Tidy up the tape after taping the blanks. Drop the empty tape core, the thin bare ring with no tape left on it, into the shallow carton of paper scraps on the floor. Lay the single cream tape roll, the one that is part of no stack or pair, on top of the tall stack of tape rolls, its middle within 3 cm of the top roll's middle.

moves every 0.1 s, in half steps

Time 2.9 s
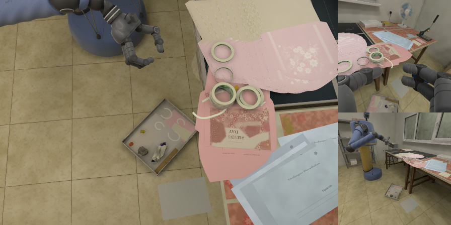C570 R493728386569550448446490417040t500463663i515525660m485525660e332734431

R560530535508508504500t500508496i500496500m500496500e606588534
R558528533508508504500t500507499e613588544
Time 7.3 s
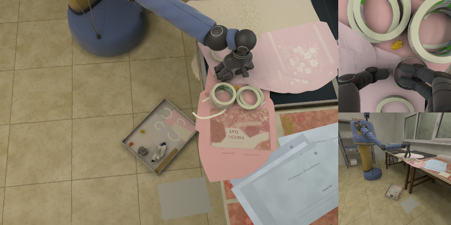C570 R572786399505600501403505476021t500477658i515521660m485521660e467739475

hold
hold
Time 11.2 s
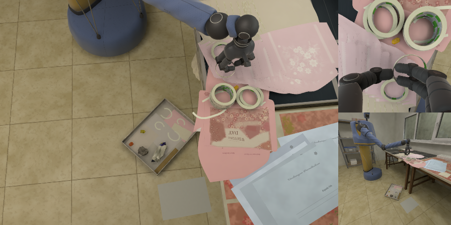C570 R570770402505600501403505476003t500486658i515510660m485515659e469739479

hold
hold
hold
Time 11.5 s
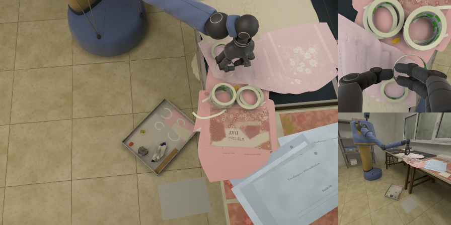C570 R570770402505600501403505476003t500486658i515510660m485515659e469739479

R486496503494496496500
R468494502488492495500
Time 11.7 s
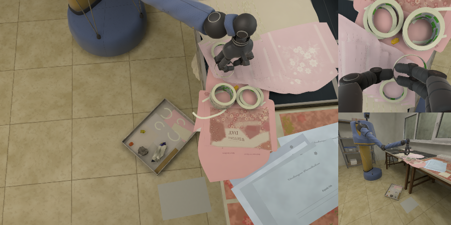C570 R568770402507600498404506474003t500486658i515510660m485515659e468741479

R448496501482488493500
R436494498477484489500t500503499i500497499m500497499
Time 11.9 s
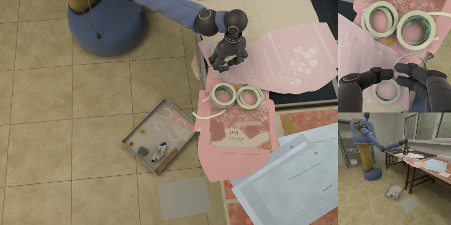C570 R562769401511599491405507469003t500486658i515510660m485515659e463747482

R426500498473482487500
R422502498473482487500t500504498i500496498
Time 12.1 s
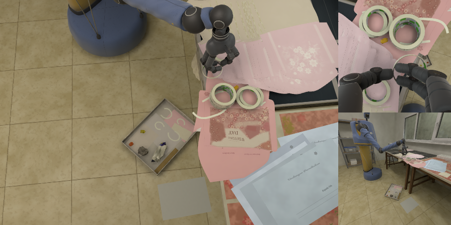C570 R554769401517597482408508462003t500486658i515510660m485515660e455756485

R420506498471482488500m500497499
R422510496471482488500
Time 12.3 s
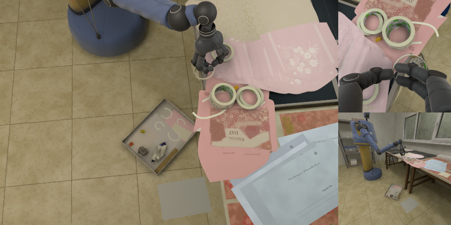C570 R545770400523593473411508455003t500486658i515510660m485514660e444764488

R420518496471482488500
R420524496471482488500
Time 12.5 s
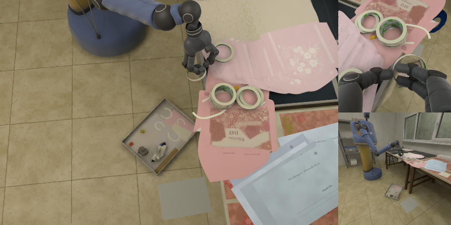C570 R539771399527590467414508450003t500486658i515510660m485514660e432772489

R422536496471482488500
R424544496473482487500
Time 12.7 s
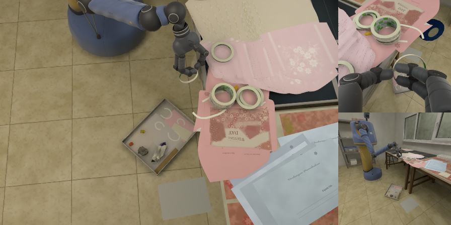C570 R529776398535583457419505442003t500486658i515510660m485514660e416778488

R428558496475484487500e316532470
R438564497479486487500e318516470
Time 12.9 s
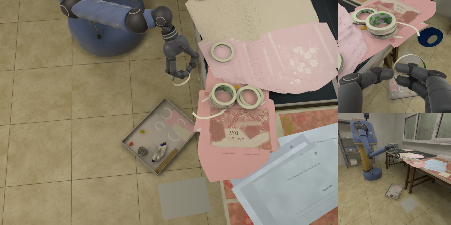C570 R522783398541578453422503437003t500486658i515510660m485514660e396781485

R444578497479486489500e326504476
R452588499481490489500e344488473
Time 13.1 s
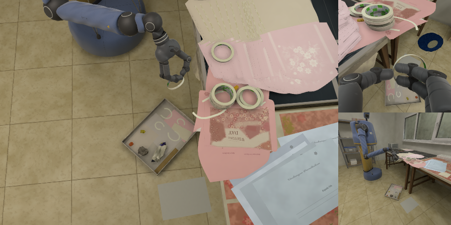C570 R516791398546573449425501433003t500486658i515510660m485514660e378782482

R458602498485492491500e366480469
R470604498490496493500e405480477
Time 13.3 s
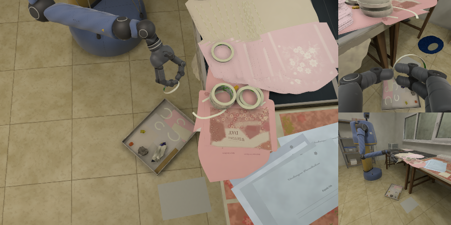C570 R512802397549569447427500432003t500486658i515510660m485514660e363779478

R480608499492498494500e441488491
R486610501e466496504
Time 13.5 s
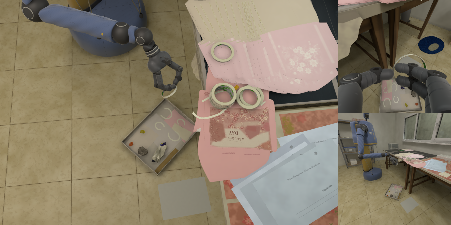C570 R511814397551567446427500431003t500486658i515510660m485514660e356778477

R490606499496500496500e484502509
R492606500e495506514
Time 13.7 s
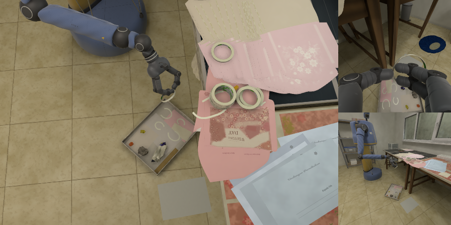C570 R510825397552566445427500431003t500486658i515510660m485514660e354778478

R490608501498502498500e503508516
R490608501e513510517
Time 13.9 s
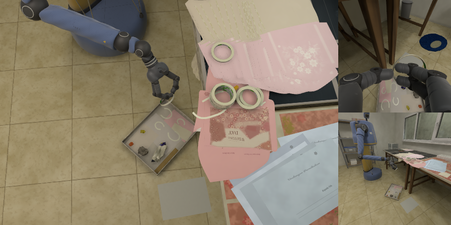C570 R509837397552565445427500432003t500486658i515510660m485514660e354779479

R492606500500502500500e519510517
R492606502502502502500e525510517
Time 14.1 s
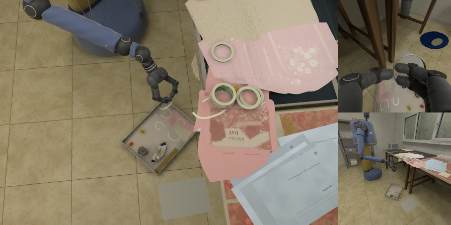C570 R508849397551566445427500432003t500486658i515510660m485514660e356780481

R492604502502502504500e531510514
R492604500504502504500e537510512
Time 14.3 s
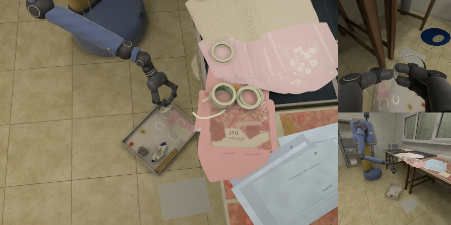C570 R507861397550567445426500433003t500486658i515510660m485514660e359781483

R492604500504504504500e541510512
R492606500506504506500e547510509
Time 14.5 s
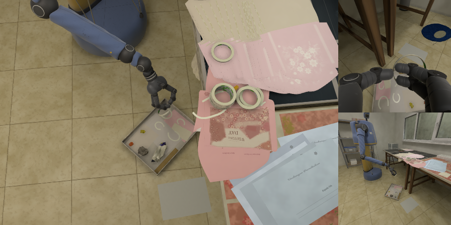C570 R506873397548569446425500434003t500486658i515510660m485514660e363782484

R494602500506502506500e552508507
R494600502508502508500e558504505
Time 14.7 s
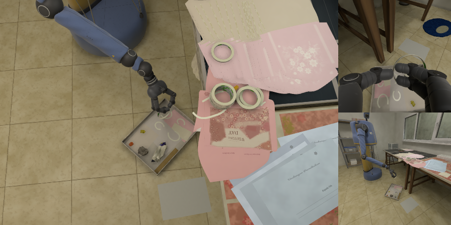C570 R506882397547570447425500434003t500486658i515510660m485514660e368783485

R492602500508504508500e566500502
R494604500508504508500e576498500
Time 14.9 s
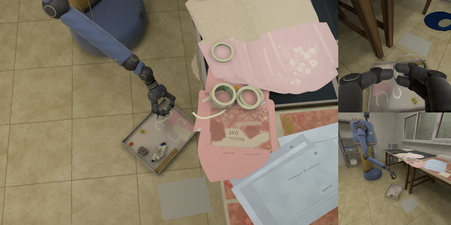C570 R505896396544574449424500435003t500486658i515510660m485514660e375783486

R492600500511504509500e582496495
R492598502511504509500e592490493
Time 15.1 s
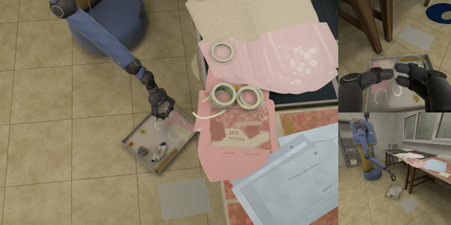C570 R504908396541577451423500436003t500486658i515510660m485514660e384783485

R494584500509502510500
R496568502506502508500
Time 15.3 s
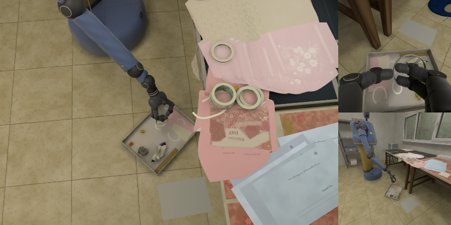C570 R503917396539579453423500436003t500486658i515510660m485514660e393782485

R498542502506502506500
R496516502
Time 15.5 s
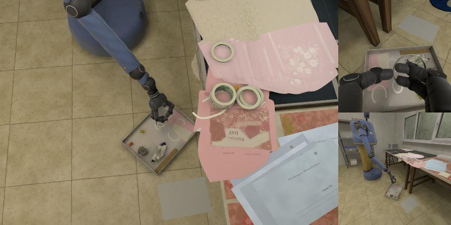C570 R503921396537581454422500437003t500486658i515510660m485514660e400780484

R498500500
Rt500502499i500497498
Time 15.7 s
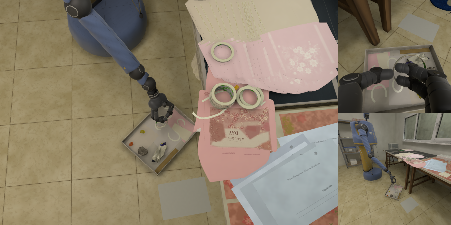C570 R503921396537581454422500437003t500486658i515510660m485514660e401780484

hold
R500498502
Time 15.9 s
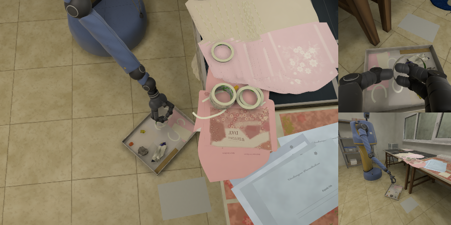C570 R503921396537581455422500437003t500486658i515510660m485514660e401780484

R500508502e506510498
R500522500e504524496
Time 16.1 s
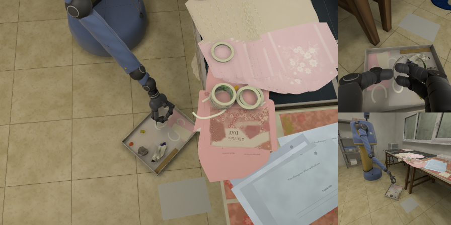C570 R503923397537581455422500437003t500486658i515510660m485514660e402781484

R498534500e502538498
R500542500e512540499
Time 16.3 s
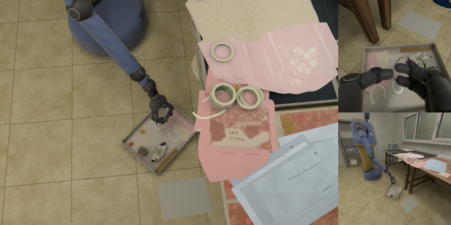C570 R503928396537581455422500437003t500486658i515510660m485514660e402785483

R500552502e526536499
R500548500e520538497
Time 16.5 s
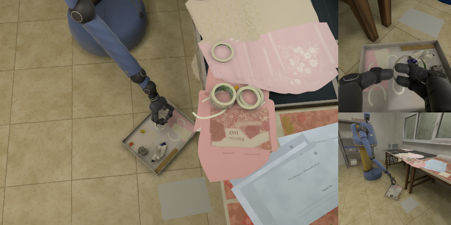C570 R503933397537581455422500437003t500486658i515510660m485514660e404789483

R498542500e510540497
R498538502e506540498
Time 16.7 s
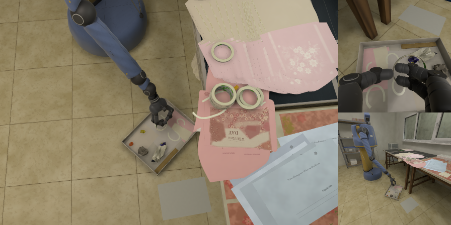C570 R503939396537581455422500437003t500486658i515510660m485514660e404794483

R500534502e504540500
R500534500e504540500
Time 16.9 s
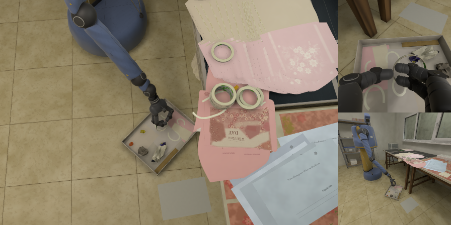C570 R503943396537581455422500437003t500486658i515510660m485514660e404798483

R500540500e510540497
R500538500e506540498
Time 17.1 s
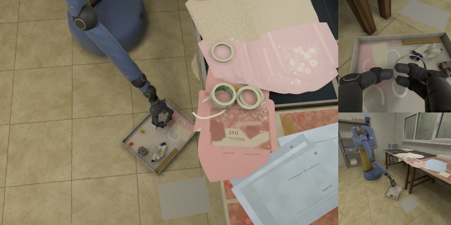C570 R503948397537581455422500437003t500486658i515510660m485514660e404803483

R500536500e504540498
R500538500e506540500
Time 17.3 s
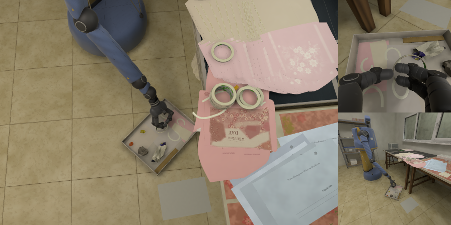C570 R503952396537581455422500437003t500486658i515510660m485514660e404807483

R500540502e508540500
R500536502e502542500
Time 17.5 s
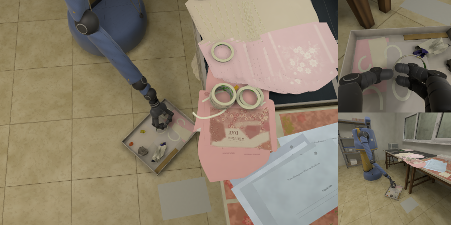C570 R503957397537581455422500437003t500486658i515510660m485514660e404812483

R498526500e486546499
R498512500e488530499
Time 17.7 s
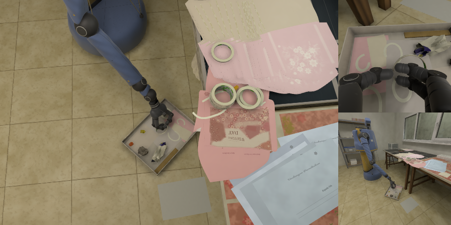C570 R503960397537581455422500437003t500486658i515510660m485514660e402817484

Re500508498
hold
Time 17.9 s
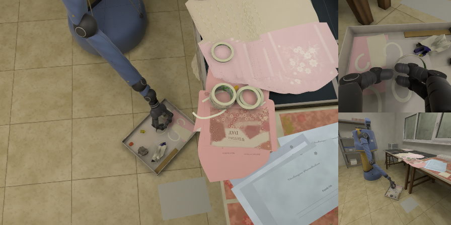C570 R503960397537581455422500437003t500486658i515510660m485514660e400819484

hold
hold
